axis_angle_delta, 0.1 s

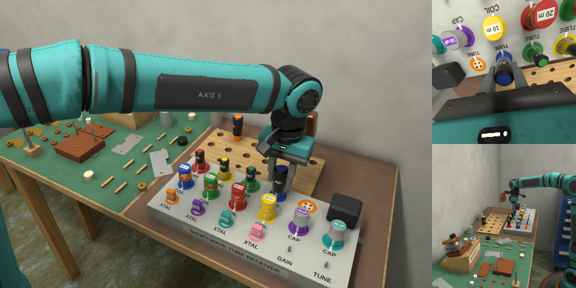R 663 -214 104, 0 0 -100, -29 96 0, 33. Camera 187 -498 598, 55 58 -59, 72 -69 -1

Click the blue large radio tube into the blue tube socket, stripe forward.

position: 0.0 0.0 0.2; rotation: 0.41 0.33 0.85 0.3; gripper: 0.1
